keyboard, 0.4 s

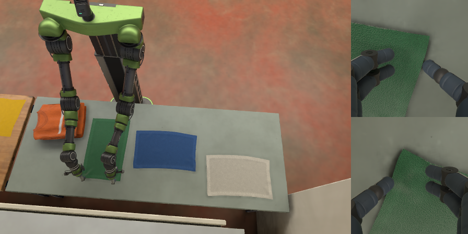R -627 1750 332, 0 100 0, -40 0 92, 39, tips 0 -28 145, 12 28 146, -12 28 147. L -399 1750 315, 0 100 -1, 2 -1 -100, 35, tips 0 25 144, 12 -27 145, -12 -26 146. Base. Camera 2599, 1 91 40, 100 -2 0

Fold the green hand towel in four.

R> d1 f22 x2 thumb 0 -1 1 index 0 -1 0 L> a2 f21 w2 z3 index 0 2 0 middle 0 2 0
